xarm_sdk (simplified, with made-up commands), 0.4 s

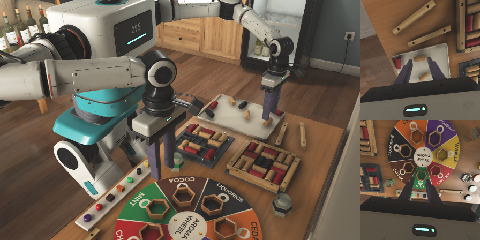R 400 -300 167, 0 0 -100, -17 -99 0, 40. L 548 250 54, 0 0 -100, -23 -97 0, 52. Base. Camera 688 -774 668, -38 75 -55, 89 45 -1
right.set_servo_cartesian([400.0, -300.2, 167.0, 179.8, 0.0, -9.7])
right.set_gripper_position(263)
left.set_servo_cartesian([547.9, 250.0, 53.6, 179.9, 0.1, -13.1])
left.set_gripper_position(345)
base.move(0.0, 0.0, 0.0)

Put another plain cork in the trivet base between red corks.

right.set_servo_cartesian([400.3, -300.1, 166.7, 179.8, 0.0, -9.7])
left.set_servo_cartesian([547.5, 250.2, 31.2, 179.9, 0.2, -13.0])
base.move(0.0, -0.1, 0.0)
